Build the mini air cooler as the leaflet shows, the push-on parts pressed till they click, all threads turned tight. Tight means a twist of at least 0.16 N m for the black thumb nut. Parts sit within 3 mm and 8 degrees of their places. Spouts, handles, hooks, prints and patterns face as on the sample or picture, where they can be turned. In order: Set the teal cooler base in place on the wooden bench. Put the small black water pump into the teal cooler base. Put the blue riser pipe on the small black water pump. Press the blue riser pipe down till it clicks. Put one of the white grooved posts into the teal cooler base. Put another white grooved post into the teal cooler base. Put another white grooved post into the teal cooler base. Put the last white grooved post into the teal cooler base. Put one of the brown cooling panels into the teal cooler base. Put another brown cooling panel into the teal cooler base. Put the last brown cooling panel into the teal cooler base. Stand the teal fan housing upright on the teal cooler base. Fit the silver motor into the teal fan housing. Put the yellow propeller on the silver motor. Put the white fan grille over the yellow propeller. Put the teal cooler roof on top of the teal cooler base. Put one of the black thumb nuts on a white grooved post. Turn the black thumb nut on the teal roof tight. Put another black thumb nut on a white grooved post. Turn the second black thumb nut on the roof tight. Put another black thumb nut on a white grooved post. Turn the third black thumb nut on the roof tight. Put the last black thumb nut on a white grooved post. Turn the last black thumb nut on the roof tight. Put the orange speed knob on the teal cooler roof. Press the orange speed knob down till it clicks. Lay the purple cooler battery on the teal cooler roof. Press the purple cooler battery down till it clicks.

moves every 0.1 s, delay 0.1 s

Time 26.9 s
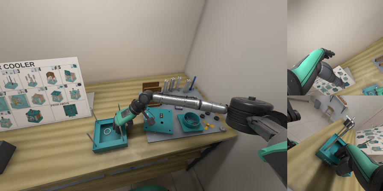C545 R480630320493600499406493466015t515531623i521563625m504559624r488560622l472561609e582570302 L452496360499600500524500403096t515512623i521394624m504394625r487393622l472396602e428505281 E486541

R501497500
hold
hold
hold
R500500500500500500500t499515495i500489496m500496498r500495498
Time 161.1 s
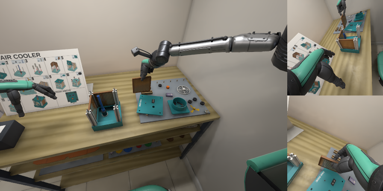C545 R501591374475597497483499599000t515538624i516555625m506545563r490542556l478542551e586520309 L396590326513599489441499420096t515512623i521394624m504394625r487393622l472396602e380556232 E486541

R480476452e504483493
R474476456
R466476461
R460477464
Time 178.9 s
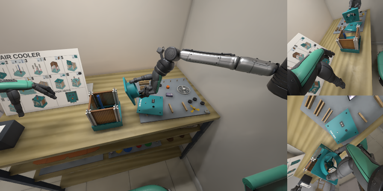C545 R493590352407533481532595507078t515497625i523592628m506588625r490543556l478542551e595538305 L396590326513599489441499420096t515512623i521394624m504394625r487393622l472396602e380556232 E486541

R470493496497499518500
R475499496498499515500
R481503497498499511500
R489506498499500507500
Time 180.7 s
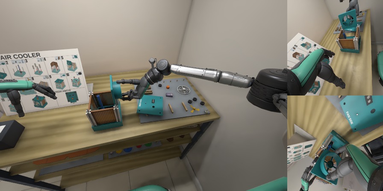C545 R477590349402502479501600502078t515497625i523592628m506588626r490543556l478542551e590549307 L396590326513599489441499420096t515512623i521394624m504394625r487393622l472396602e380556232 E486541

R500502500
hold
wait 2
R500502500
R501505500
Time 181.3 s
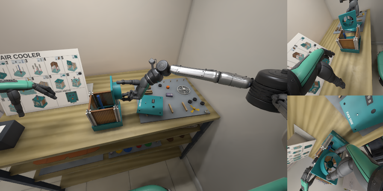C545 R477591349402502479501600502078t515497625i523592628m506588626r490543556l478542551e590549307 L396590326513599489441499420096t515512623i521394624m504394625r487393622l472396602e380556232 E486541

R501511500
R500516500
R500522500500501499500
R500526500
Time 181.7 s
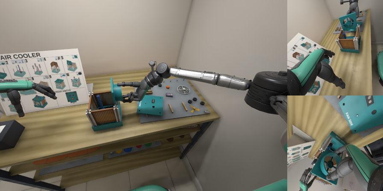C545 R477595350402502479501600502078t515497625i523592628m506588626r490543556l478542551e589551307 L396590326513599489441499420096t515512623i521394624m504394625r487393622l472396602e380556232 E486541

R501528500e495510500
R500528500e494510500
R501526500e494510499
R500524500e494511499
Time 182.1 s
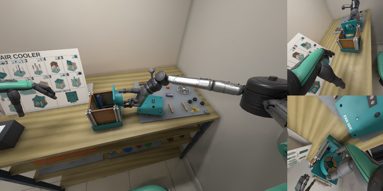C545 R477606350402502479502600502078t515497625i523592628m506588626r490543556l478542551e587555306 L396590326513599489441499420096t515512623i521394624m504394625r487393622l472396602e380556232 E486541

R500519500
R500516499
R500510499
R500507500
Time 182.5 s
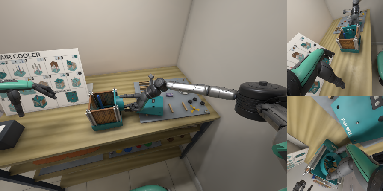C545 R477614350402502479502600502078t515497625i523592628m506588626r490543556l478542551e585559306 L396590326513599489441499420096t515512623i521394624m504394625r487393622l472396602e380556232 E486541

R500504500
hold
hold
R501500500
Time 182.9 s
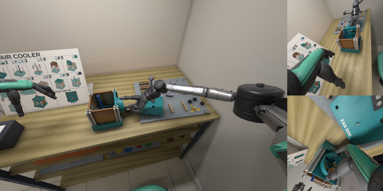C545 R477616350402502479502600502078t515497625i523592628m506588626r490543556l478542551e584560306 L396590326513599489441499420096t515512623i521394624m504394625r487393622l472396602e380556232 E486541

Rt500515502i500499500m500489499
Rt500505501i500501500m500496500
Rt500499500m500501500
Ri500502500m500501500
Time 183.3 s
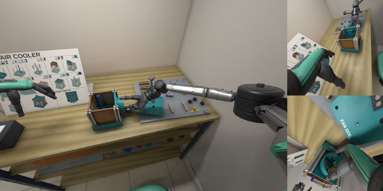C545 R478617350402502479502600502079t515496625i523591628m506588626r490543556l478542551e584560306 L396590326513599489441499420096t515512623i521394624m504394625r487393622l472396602e380556232 E486541

Rt500499500m500502500
Rt500499500m500502500
Rt500497499i500504499m500506500r500499501l500499501
Rt500495499i500508498m500511500r500499502
Ri501511497m500512499r500498506l501498505
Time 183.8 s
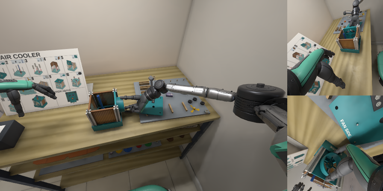C545 R478617350402502479502600502087t515492624i523593628m506594626r490542556l478541551e584560306 L396590326513599489441499420096t515512623i521394624m504394625r487393622l472396602e380556232 E486541

Rt500499500i501511497r500499504l501499504
R501500500
R506500501i500505498r500498503l501499503
R511500502r500498503
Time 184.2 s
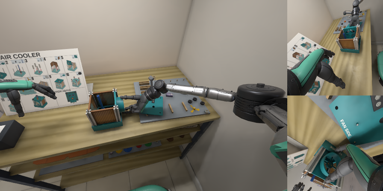C545 R478617350402503479502600502096t515489624i524604625m506604625r490541561l478540555e584560306 L396590326513599489441499420096t515512623i521394624m504394625r487393622l472396602e380556232 E486541

R515499503i500501500r500499503
R514499503l500500502
R510500503r500501501
Rr500501501
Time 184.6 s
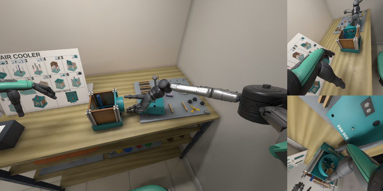C545 R483616351402502480502600502096t515490624i524604625m506604625r490539565l479539559e587560305 L396590326513599489441499420096t515512623i521394624m504394625r487393622l472396602e380556232 E486541

Rr500501501
Rm501501500
Rr500500501
R500495499
R500485499
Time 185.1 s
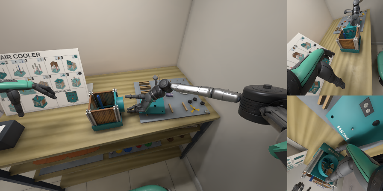C545 R484617351402503479502600502096t515490624i524605625m507605625r490540566l479539559e588560304 L396590326513599489441499420096t515512623i521394624m504394625r487393622l472396602e380556232 E486541

R501482500m499500500
hold
R500497500
hold
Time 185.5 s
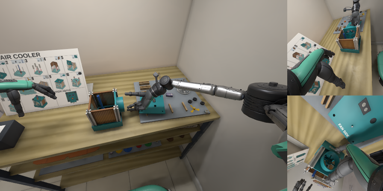C545 R484612351402503479502600502096t515490624i524605625m506605625r490540566l479539559e589558304 L396590326513599489441499420096t515512623i521394624m504394625r487393622l472396602e380556232 E486541

hold
hold
Ri499500500m500493500
Rt500499500i496500500m499467494
Ri493501499m499446472
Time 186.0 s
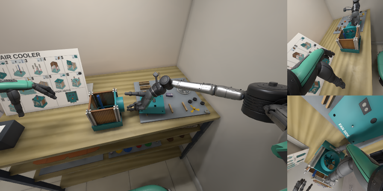C545 R484612351402503479502600502096t515490624i523605625m506603625r490540566l479539559e589558304 L396590326513599489441499420096t515512623i521394624m504394625r487393622l472396602e380556232 E486541

Rt500499499i493501499m500452455
Rt501499500m500476463
Rm501493479
hold
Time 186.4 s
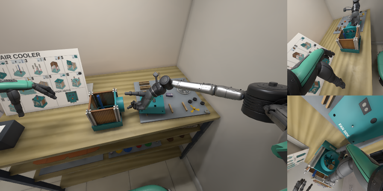C545 R484612351402502479502600502071t515488623i516604624m505545583r490540566l479539559e589558304 L396590326513599489441499420096t515512623i521394624m504394625r487393622l472396602e380556232 E486541

Rm501499495
Rt500502501i500497501
R500499500500501498500t500508501i500492501
R500498500499502496500t500511501i500488501
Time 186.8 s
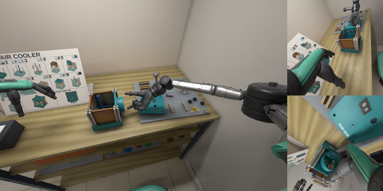C545 R484612351402502479502600502070t515488623i515604624m506543575r490540566l479539559e589558304 L396590326513599489441499420096t515512623i521394624m504394625r487393622l472396602e380556232 E486541

R500496499499502491500t500513501i500491500
R500496498499503487500i500495499e497478508
R499493499499504483500i500493499
R499493499498505481500t500503498i500490499
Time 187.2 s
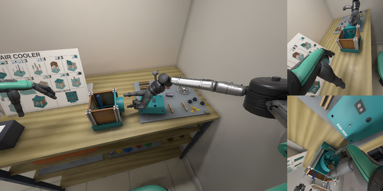C545 R484611351402513483513599500048t515503626i515590626m507543574r490540566l479539559e589553306 L396590326513599489441499420096t515512623i521394624m504394625r487393622l472396602e380556232 E486541

R499493499498505480500t500508499i500490499
R499493500498505479500t500510500i500488500
R499492500499505479500t500511500i500495500
R499493500499506479500t500511500i500496500
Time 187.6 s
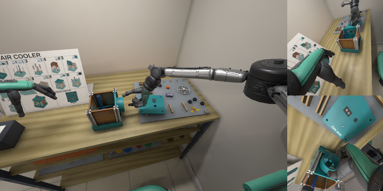C545 R484610351408538489539592496035t515511624i515577625m507543574r490540566l479539559e584543310 L396590326513599489441499420096t515512623i521394624m504394625r487393622l472396602e380557232 E486541

R501494500498506480500t499500500i500499500
R504496501498506480500t500502499i501492499m500500499r500500499
R512499503498505480500t500501500i500499500m500501500r500501500e478482506
R522504506498505479500t500505500i499499500r500501500
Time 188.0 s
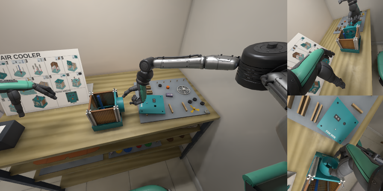C545 R485608352422562495562578491026t515517624i515572625m507543574r490540566l479539559e576535314 L396590326513599489441499420096t515512623i521394624m504394625r487393622l472396602e380556232 E486541

R533509510498505479500t500502500i499500500r500500501
R540513512499505480500t501510498i501490498m500500499r500500498l500501499
R545516513499505480500t500502500i500500501m499500500r500499500l500501500
R547516513498506480500t500506500i501496500r500500499e493499501
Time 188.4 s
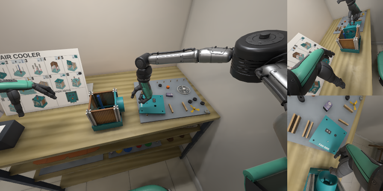C545 R498612355442582498581557484018t515523624i515568624m507544574r490540566l479539559e570530315 L396590326513599489441499420096t515512623i521394624m504394625r487393622l472396602e380556232 E486541

R548515512498506479500t499497501i499505501m500500501r500500501l500500501
R549513510499505480500
R551511507499505480500
R555510506498505480500i500501500
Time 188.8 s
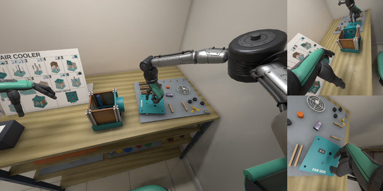C545 R515617360464593500591535477017t515525624i515569625m506544574r490540566l478539559e568531315 L396590326513599489441499420096t515512623i521394624m504394625r487393622l472396602e380556232 E486541

R556508505498505480500e499502500
R556508503499505481500
R555505500499504484500e514506497
R557504496499503488500
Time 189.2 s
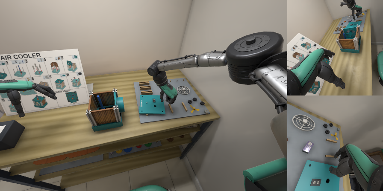C545 R538622363490599499595509471020t515523624i515571625m506544574r490540566l478539560e569532315 L396590326513599489441499420096t515512623i521394624m504394625r487393622l472396602e380556232 E486541

R557501493500502493500
R558498491500501497500e543499486
R558498489
R558498488e546502478
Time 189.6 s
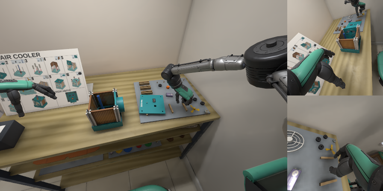C545 R564622360504600499594496467020t515522624i515571625m506544574r490540566l478539560e582533312 L396590326513599489441499420096t515512623i521394624m504394625r487393622l472396602e380556231 E486541

R557498488e544504475
R555500488e538502475
R546504490e529506479
R535507493e520508484
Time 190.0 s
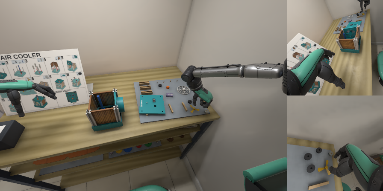C545 R587622356504600498594496467020t515522624i515571625m506544574r490540566l478539560e600534302 L396590326513599489441499420096t515512623i521394624m504394625r487393622l472396602e380556232 E486541

R522510495
R511509498
R503506499
hold
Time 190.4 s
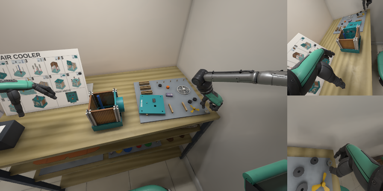C545 R597626353504600498594496467020t515522624i515571625m506544574r490540566l478539560e605537298 L396590326513599489441499420096t515512623i521394624m504394625r487393622l472396602e380556232 E486541

hold
R500501500
R500503500
R501506500
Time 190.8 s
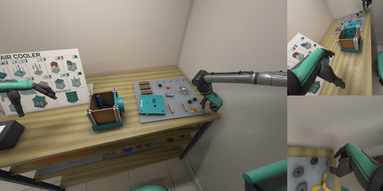C545 R598626353504600498594495467020t515522624i515571625m506544574r490540566l478539560e605537298 L396590326513599489441499420096t515512623i521394624m504394625r487393622l472396602e380556232 E486541

R501509500
R500510500
R500509500501500500500
R500506500
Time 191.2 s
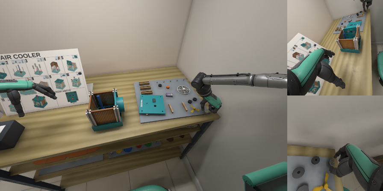C545 R598630353504600498594495467020t515522624i515571625m506544574r490540566l478539560e604538299 L396590326513599489441499420096t515512623i521394624m504394625r487393622l472396602e380556232 E486541

R500504500
hold
R500500500
hold
Rt500505500i500495500
hold
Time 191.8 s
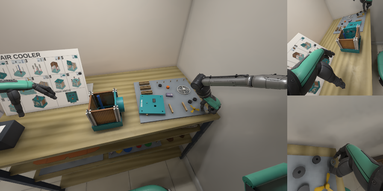C545 R598631353504600499594496467020t515522624i515571625m506544574r490540566l478539560e604539299 L396590326513599489441499420096t515512623i521394624m504394625r487393622l472396602e380556232 E486541

Rt500505500i500495500
Rt500504500i500495500
Rt500504500i500495500
Rt500501500i500497500
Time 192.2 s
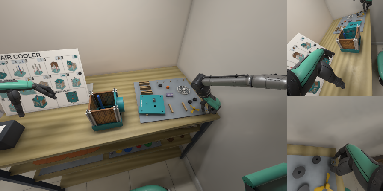C545 R598631353504600499594496467012t515528624i515566625m506544574r490540566l478539560e604539299 L396590326513599489441499420096t515512623i521394624m504394625r487393622l472396602e380556232 E486541

Rt500504499i500496499m500500499
Rt501508497i501492497m500500497r500500497l501500498
Rt501510497i502490497
Rt501511497i502490497m500500497r500500497l501500497
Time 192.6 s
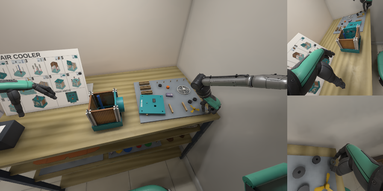C545 R598631353504600499594496467010t515529624i515563625m506544573r490540565l479539559e604539299 L396590326513599489441499420096t515512623i521394624m504394625r487393622l472396602e380556232 E486541

R500497500m500500497r500500497
R500491500m500500497r500500497l501500498
R500485500m500500497r500500497l500500498
R500483499
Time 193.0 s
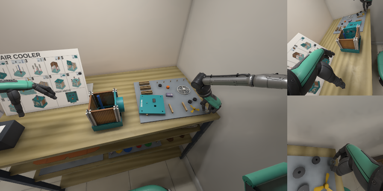C545 R598629354504600499594496467009t515530624i516563625m507544569r490540561l479539556e604539298 L396590326513599489441499420096t515512623i521394624m504394625r487393622l472396602e380556232 E486541

R500487499t501510498m500500497r500501497l500500498
hold
Rm500500497r500501498l500501498
hold
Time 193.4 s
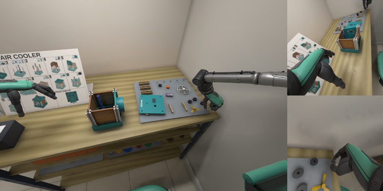C545 R598625353504600499594496467009t515530624i516563625m507544565r490541558l479540553e606537297 L396590326513599489441499420096t515512623i521394624m504394625r487393622l472396602e380556232 E486541

hold
Rm500501498r499501499l500501499
Lt500503499i500496498m500498499
Lt500511495i500486493m500492496r500495498l500498499
Rr500501499l500501499 Lt500518489i500481488m500485491r500489494l499493495
Lt500519487i500481487m500485489r500481487l498485488
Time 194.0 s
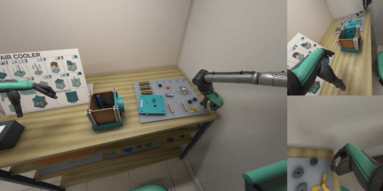C545 R598625353504600499594496467009t515530624i516563625m507545562r490542557l478541552e606537297 L396590326513599489441499420096t515520620i521388622m504388623r487390620l472394601e380556232 E486541

Lt502513488i500487488m500485488l498484485
Lr500492493l499489489
R500499500 Lt500503496m500494495r500494494
Lt498501499l499497496
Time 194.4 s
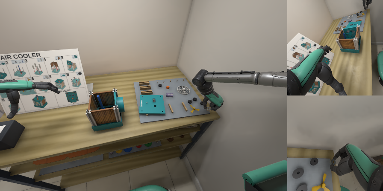C545 R598625353504600499594496467009t515530624i516563625m507545562r490543556l478542551e606537297 L396590326513599489441499420096t517536607i521371608m504371609r487373608l471380590e380556232 E486541

Lt498498502i500504503m500503503r500503503l501504504
R496499500500500502500 L501501500500499498500t499492507i500510508m500509508r500511509l501509508
R491499500499499504500 L502502501499498496500t500488510i500513510m500512510r500512509l501512510
R481498500499498508500 L504505502498496493500t500489508i500512509m500513509r500512509l500507506
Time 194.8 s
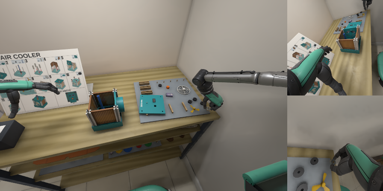C545 R597625353503600499594497467009t515530624i516563625m507545562r490543556l478542551e606537297 L396590326515598489441500419096t515531611i521377613m504376614r487378612l472388597e380557231 E486541

R472497500499498512500 L507507504498495490500t500492505i500512508m500513508r500511507l500504503
R464496499499498516500e501496499 L509510504497493486500t500495503i500507505m500506504r500505503
R459496499499497519500e501496499 L510511505497492483500t500496503i500507504m500505503r500505503
R456495500499497520500e500497500 L510512505497491482500t500494503i500504502m500503502
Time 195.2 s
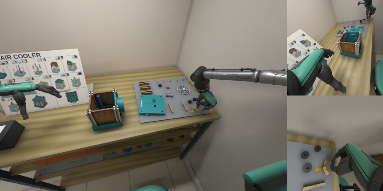C545 R587624353488599497595510469009t515530624i516563625m507545562r490543556l478542551e606536297 L399593327528595488447505416096t515521618i521389622m504389623r487389619l472394601e381559232 E486541

R456496500498497520500e499500501 L511513505496491483500i500505502m500503501
R455495500498497520500 L511513505496491483500t500485503i500510503m500507501r500501500
R455496500499497520500 L511513505496491482500t500497501i500501500m500501500
R455496500499497520500 L511513505497491482500t500490503i500503501m500503501
